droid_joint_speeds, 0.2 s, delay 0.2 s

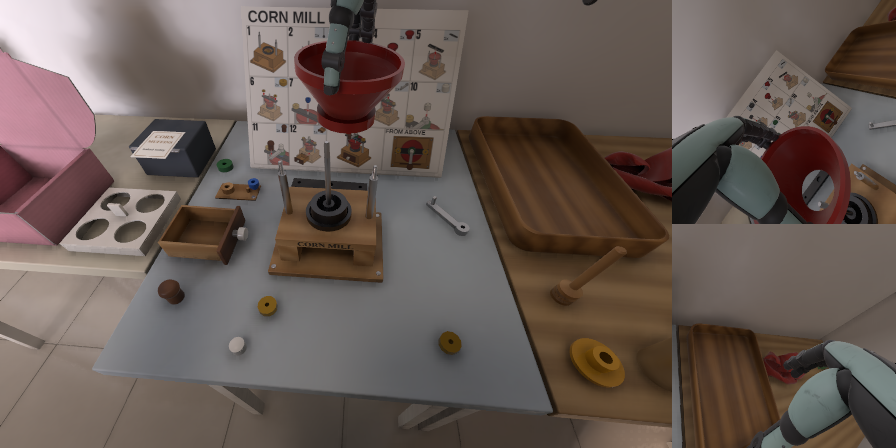R joints 149 62 -104 73 -139 133 -143, 600 -277 344, 0 0 -100, 54 -84 0, 81, tips 13 -10 103, 18 89 104, 3 90 105. L joints 127 45 -60 92 122 -116 99, 529 -9 300, 0 0 -100, -96 27 0, 81, tips 12 17 100, 18 -94 102, 3 -93 104. Torso joints 126. Base. Camera 234 0 405, 65 1 -76, 1 -100 0

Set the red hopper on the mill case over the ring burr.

[-0.02, 0.00, 0.01, 0.02, 0.00, 0.00, 0.02, 0.00, 0.000, 0.000, 0.000, 0.000, 0.000, 0.000, 0.000, 0.000, 0.000, -0.39, 0.03, 0.06, 0.35, -0.33, 0.12, 0.10, 0.00, 0.000, 0.000, 0.000, 0.000, 0.000, 0.000, 0.000, 0.000, 0.000, 0.006, 0.000, 0.000, 0.00]
